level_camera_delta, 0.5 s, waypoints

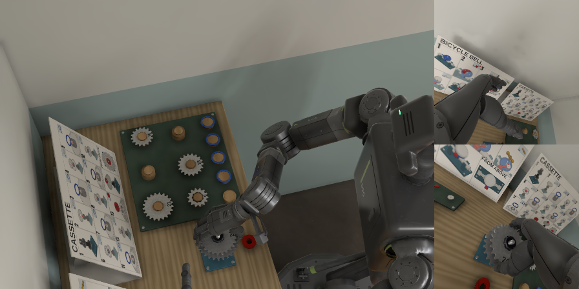R 38 1588 676, 5 100 0, -99 5 -14, 94, tips 16 5 125, 21 115 118, 4 114 122, -13 111 120, -28 107 101. L -93 1288 443, -35 34 87, 79 -39 47, 96, tips 15 12 123, 21 -106 124, 4 -106 125, -13 -107 122, -28 -104 102. Base. Camera 1703, 1 85 52, 100 -1 0

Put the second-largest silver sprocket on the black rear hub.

R500500500500500500502t500495499i500506496m500505496r500506496l500505497 L500500500499500500500 B500500501
